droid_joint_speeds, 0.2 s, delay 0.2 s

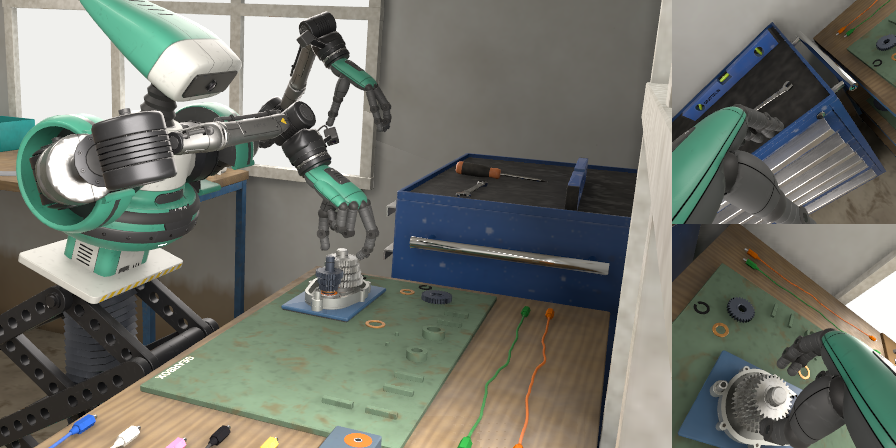R joints 125 35 -91 117 71 -91 89, 515 -40 99, -1 0 -100, 99 -12 -1, 57, tips 15 11 125, 23 83 126, 6 82 126, -10 40 63, -22 39 57. L joints 55 93 17 125 103 -102 37, 379 330 266, 0 0 -100, -100 0 0, 96, tips 15 12 123, 21 -106 124, 4 -106 125, -13 -107 122, -28 -104 102. Torso joints 119. Base. Camera 963 -1169 422, -37 90 -23, 92 39 5

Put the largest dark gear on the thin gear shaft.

[-0.10, -0.24, -0.03, -0.61, -0.05, 0.44, -0.72, 0.40, 0.000, 0.000, 0.000, 0.000, 0.000, 0.000, 0.000, 0.000, 0.000, 0.000, 0.000, 0.007, 0.000, 0.000, 0.000, 0.00, 0.03, 0.01, -0.01, 0.02, 0.01, 0.00, 0.00, 0.000, 0.000, 0.000, 0.000, 0.000, 0.000, 0.000, 0.000, 0.000, 0.000, 0.000, 0.000, 0.000, 0.000, 0.000, -0.003, 0.000, 0.000, 0.00]
